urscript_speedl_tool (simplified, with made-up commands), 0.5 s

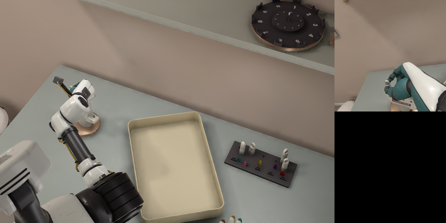R -355 1286 1146, -57 66 49, 64 -2 77, 1, tips 16 36 124, 18 59 125, 7 45 63, -10 43 56, -22 42 51. Base. Camera 2290, -1 78 63, 100 1 0

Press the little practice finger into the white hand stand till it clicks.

speedl(in_tool([-0.012, -0.002, 0.006, 0.00, 0.00, 0.00]), a=5)
rq_move(254)
set_thumb([0.003, 0.014, -0.010])
set_index([0.004, -0.018, -0.012])
set_middle([0.000, 0.000, -0.003])
set_ring([0.000, 0.000, 0.000])
set_little([-0.001, 0.002, -0.003])
set_base([0.000, 0.000, 0.000])
